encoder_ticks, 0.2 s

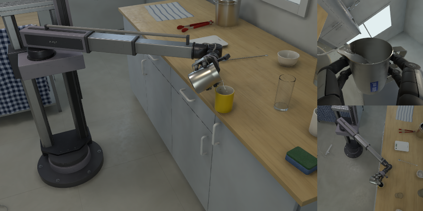R joints -52 234 269 -91 -90 120, 849 625 168, 79 -61 2, -32 -39 87, 76, tips 18 -47 147, 18 46 147, -18 47 147, -18 -49 147. Torso joints 694. Camera 1824 69 792, -78 28 -56, 36 93 -4
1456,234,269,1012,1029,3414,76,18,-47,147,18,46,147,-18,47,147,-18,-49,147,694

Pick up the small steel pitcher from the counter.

1455,234,269,1001,1029,3401,61,18,-11,139,18,-6,130,-18,-6,130,-18,7,129,692
